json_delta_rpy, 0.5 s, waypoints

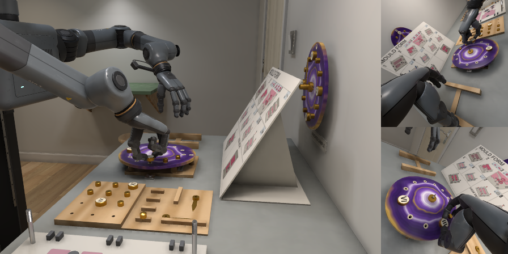R 534 -154 37, 0 -1 -100, 74 68 -1, 7, tips 16 29 108, 25 61 110, 6 45 64, -13 42 57. L 507 156 101, -1 0 -100, -80 60 0, 82, tips 17 3 124, 28 -96 124, 6 -96 125, -17 -96 121. Base. Camera 765 -876 313, -17 95 -25, 98 18 0

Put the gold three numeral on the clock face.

{"right": {"position": {"x": -0.3, "y": 0.4, "z": -8.2}, "rotation": {"roll": 0.0, "pitch": 0.0, "yaw": 0.1}, "grip": 0.00, "thumb": {"thumb_x": 3.1, "thumb_y": 12.8, "thumb_z": -5.6}, "index": {"index_x": -0.9, "index_y": -13.1, "index_z": -7.8}, "middle": {"middle_x": 0.0, "middle_y": -0.5, "middle_z": 0.4}, "ring": {"ring_x": 0.2, "ring_y": -0.1, "ring_z": 0.3}}, "left": {"position": {"x": -0.1, "y": 0.0, "z": 0.1}, "thumb": {"thumb_x": 0.0, "thumb_y": -0.8, "thumb_z": 0.2}, "index": {"index_x": -0.1, "index_y": -0.2, "index_z": 0.0}, "middle": {"middle_x": 0.0, "middle_y": -0.2, "middle_z": 0.0}, "ring": {"ring_x": -0.1, "ring_y": 0.2, "ring_z": 0.0}}}
